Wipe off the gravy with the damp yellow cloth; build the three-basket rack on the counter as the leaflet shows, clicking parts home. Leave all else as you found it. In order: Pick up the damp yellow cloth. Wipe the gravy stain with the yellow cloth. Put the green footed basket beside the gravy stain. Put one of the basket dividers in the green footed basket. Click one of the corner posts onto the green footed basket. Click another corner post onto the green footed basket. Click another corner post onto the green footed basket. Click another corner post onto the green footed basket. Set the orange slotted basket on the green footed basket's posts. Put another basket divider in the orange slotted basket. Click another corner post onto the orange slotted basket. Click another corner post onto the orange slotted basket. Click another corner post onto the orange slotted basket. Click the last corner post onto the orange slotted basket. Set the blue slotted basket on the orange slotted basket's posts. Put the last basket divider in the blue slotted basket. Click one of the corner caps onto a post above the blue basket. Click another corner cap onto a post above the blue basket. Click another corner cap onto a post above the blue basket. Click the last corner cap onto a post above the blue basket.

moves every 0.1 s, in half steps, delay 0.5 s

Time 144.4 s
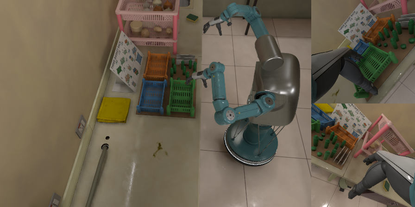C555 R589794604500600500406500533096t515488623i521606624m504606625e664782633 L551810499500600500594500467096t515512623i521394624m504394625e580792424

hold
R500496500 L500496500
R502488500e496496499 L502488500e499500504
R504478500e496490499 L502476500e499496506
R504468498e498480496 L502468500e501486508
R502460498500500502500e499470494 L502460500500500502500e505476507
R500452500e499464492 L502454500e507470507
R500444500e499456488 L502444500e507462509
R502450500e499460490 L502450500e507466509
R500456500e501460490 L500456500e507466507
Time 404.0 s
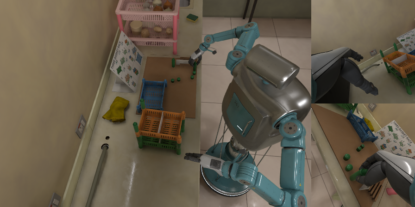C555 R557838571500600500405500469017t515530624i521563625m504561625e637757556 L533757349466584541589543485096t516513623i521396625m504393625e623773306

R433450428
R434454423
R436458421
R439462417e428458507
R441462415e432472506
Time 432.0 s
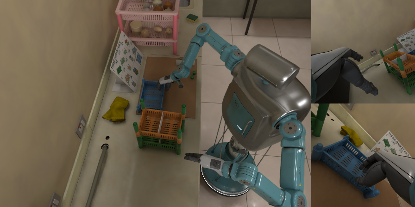C555 R495833510486599502402486515026t515526624i521567625m504567626e565756558 L533757349466584541589543485096t516513623i521396625m504393625e623773307

R500530500i500495500e489510493
R500516500t500504500i500495500m500494500
Rt500504500i500495500m500494500
Ri500494500m500494500
Rt499504500i500494500m500494500
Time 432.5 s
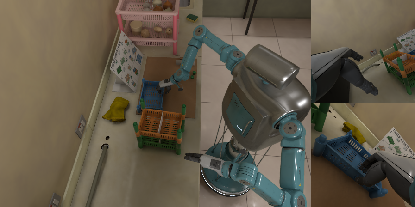C555 R495842510486599502402486514023t515528624i521566625m504566626e561756556 L533757348466584541589543485096t516513623i521396625m504393625e623773307

Rt499504500i500494500m500494500
Rt500504500i500494499
Rt500504500m500500499
Rt500501500i500498500m500498499
Rt501506498i500496499m500496498
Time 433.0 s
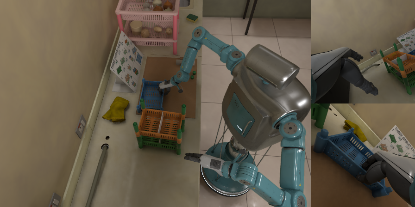C555 R495845510486599502402486514008t516534624i521558626m504556626e559758555 L533757349466584541589543485096t516513623i521396625m504393625e623773307

Rt501511496i499492497m500494498
Rt502515494i499490495m501493497
hold
Rt502515494
Rt501515495
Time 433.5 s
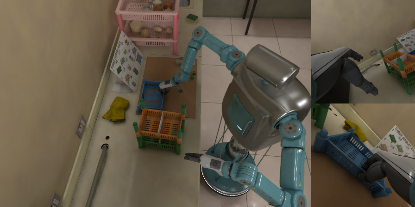C555 R495845510486599502402486514001t515537625i521553626m504553626e559758555 L533757349466584541589543485096t516513623i521396625m504393625e623773307

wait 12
R500496500501500506500
R502490500502500516500
R504484500505500526500
R504474500506500530500
R504448498502500520500
R502420498
